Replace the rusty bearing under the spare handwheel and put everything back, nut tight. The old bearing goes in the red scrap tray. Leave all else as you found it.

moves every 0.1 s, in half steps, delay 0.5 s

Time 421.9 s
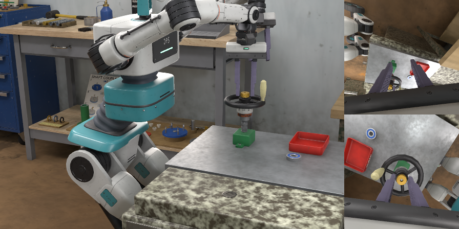C517 R557618674500600500401500514037e505542620 L578601731502593463600500506053e544562819

hold
R500500500500468500500
R500500500500434500500
R500500500500410500500
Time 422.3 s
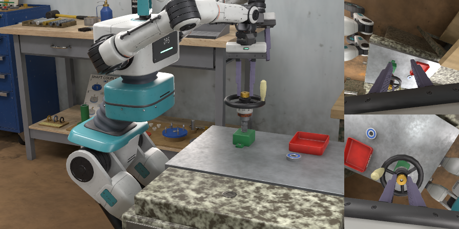C517 R557618674500600500401500514029e505542620 L578601731502593463600500506053e544562819

R500500500502398499500
R500500500502392499500
R500500500500390500500
R498500501500390500500
R498500501502390499500
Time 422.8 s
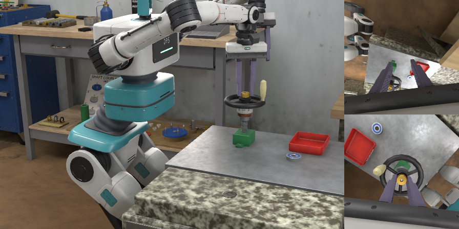C517 R557618674500600500402500481029e506545619 L578601730502593463600500506053e544562819

R498500501502390499500
R498500499500390500500
R498500499501388502500e503514497
R498500499501388502500
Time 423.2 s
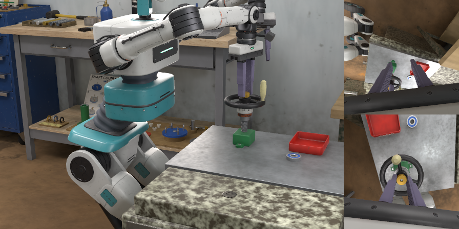C517 R557618674500600500447500415029e508550617 L578601731502593463600500506053e544562819

R498500499501390502500
R498500499501390502500
R499500498501390502500
R499500498501390502500
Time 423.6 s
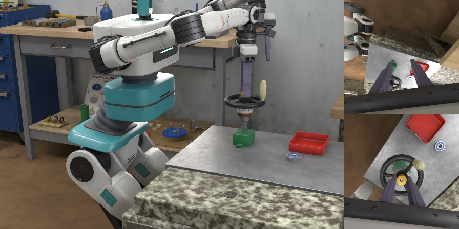C517 R557618674500600500527500404029e509554616 L578601731502593463600500506053e544562819

R499500498501390502500
R499500498501390502500
R499500498500390500500
R499500498500390500500
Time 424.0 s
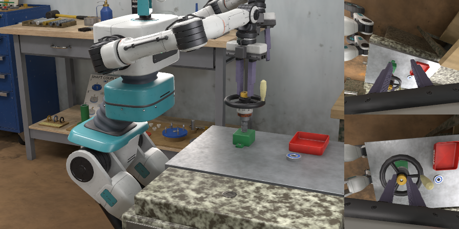C517 R557618674500600500590500455029e510558616 L578601731502593463600500506053e544562819

R499500498500390500500
R499500498500390500500e502506501
R501500498500390500500
R501500498500392500500
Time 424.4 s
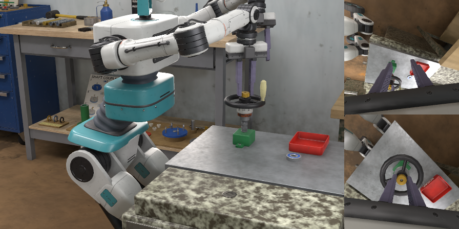C517 R557618674500600500593500536029e511561616 L578601731502593463600500506053e544562819

R501500498500404500500
R501500498500422500510
R501500498500454500508
R501500498500484500500
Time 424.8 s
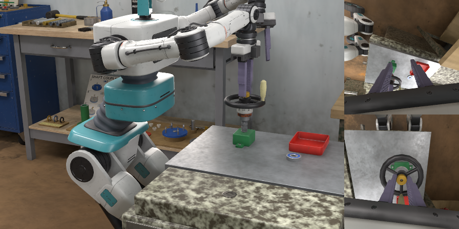C517 R557617674500600500536500593029e512563616 L578601731502593463600500506053e544562819

hold
R500500500
hold
R499500502500506500500
